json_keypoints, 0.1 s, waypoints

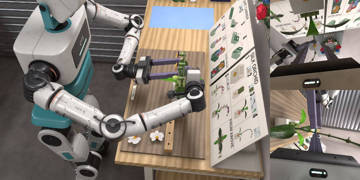R 570 42 211, -13 93 -34, 0 34 94, 0. L 522 48 210, 97 -2 22, 2 100 2, 67. Base. Camera 549 -896 1149, -15 64 -75, 99 16 -6
{"right": {"points": [586.3, -69.5, 252.0, 570.2, 38.9, 202.0, 570.1, 45.7, 220.8]}, "left": {"points": [404.9, 50.5, 182.9, 522.6, 91.3, 210.5, 521.0, 4.6, 209.1]}, "base": [0.0, 0.0, 0.000]}

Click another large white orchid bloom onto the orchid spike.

{"right": {"points": [600.5, -74.1, 250.6, 584.3, 34.3, 200.5, 584.2, 41.1, 219.5]}, "left": {"points": [387.4, 49.9, 184.0, 504.9, 91.4, 211.3, 504.0, 4.7, 209.2]}, "base": [0.0, 0.1, 0.000]}
